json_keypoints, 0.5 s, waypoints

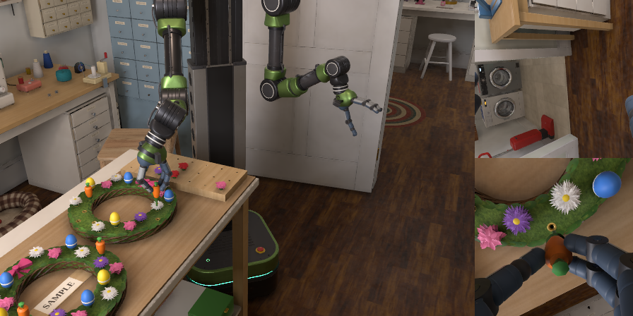R 655 -397 1016, -1 -1 -100, -34 94 0, 15, tips 0 -15 145, 12 17 146, -12 18 147. L 459 438 1048, 71 41 -56, -49 -28 -83, 126, tips 0 75 145, 12 -74 147, -12 -74 147. Base. Camera 1951 -511 1795, -85 25 -47, 28 96 0
{"right": {"points": [655.8, -396.1, 1135.8, 660.7, -413.4, 1015.8, 648.6, -380.2, 1015.7], "thumb": [0.0, -14.9, 145.0], "index": [11.5, 17.4, 146.3], "middle": [-11.5, 17.8, 146.7]}, "left": {"points": [373.2, 388.2, 1115.4, 423.3, 417.2, 987.4, 494.6, 458.5, 1108.0], "thumb": [0.0, 75.2, 145.4], "index": [11.5, -74.1, 146.5], "middle": [-11.5, -74.1, 146.5]}, "base": [0.0, 0.0, 0.000]}

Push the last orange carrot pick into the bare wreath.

{"right": {"points": [662.8, -397.8, 1123.9, 666.2, -408.5, 1004.0, 659.1, -389.0, 1003.8], "thumb": [0.0, -3.6, 140.4], "index": [11.5, 8.0, 142.8], "middle": [-11.5, 7.4, 143.2]}, "left": {"points": [373.0, 388.3, 1115.4, 423.2, 417.2, 987.4, 494.4, 458.6, 1108.0]}}
